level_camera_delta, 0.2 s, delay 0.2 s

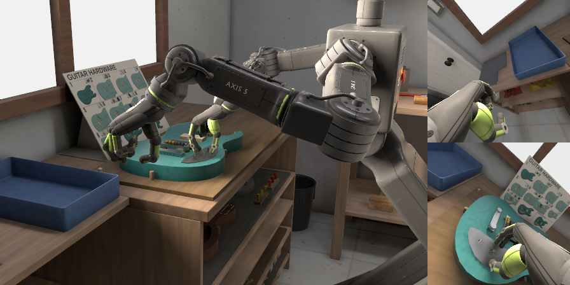R -20 419 1312, -1 100 -2, -88 0 47, 32, tips 15 23 124, 24 71 125, 6 71 125, -10 40 65, -21 39 59. L -150 310 861, 0 100 0, 100 0 -2, 11, tips 17 -28 106, 17 -65 108, 7 -44 74, -10 -40 66, -21 -39 59. Base. Camera 496, 0 29 96, 100 -1 0

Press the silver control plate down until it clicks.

R500509500502500499504t500498501i500502501m500502501r500500501l500500501 L500500500t500500500i500500500m500500500l499500500 B500500500
